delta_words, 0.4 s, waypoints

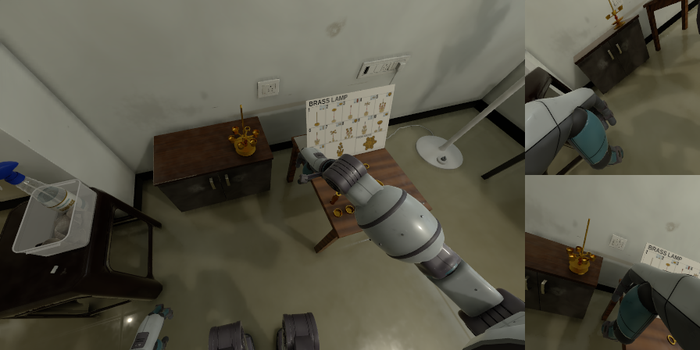R 143 641 411, -20 98 9, -5 -11 99, 28, tips 21 25 153, 22 92 154, 9 54 93. L -340 878 -88, 0 100 -1, 12 -1 -99, 45, tips 21 -25 153, 30 -91 154, 6 -91 154. Base. Head -7 58. Camera 1214, 0 85 53, 100 0 0

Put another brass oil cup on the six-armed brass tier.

R right 132 down 21 near 86 tipnear 4 cw 20 tipleft 5 open 1t500500500i500500500m500500500 L tipaway 0 open 1t500500500 B500500500 E501500
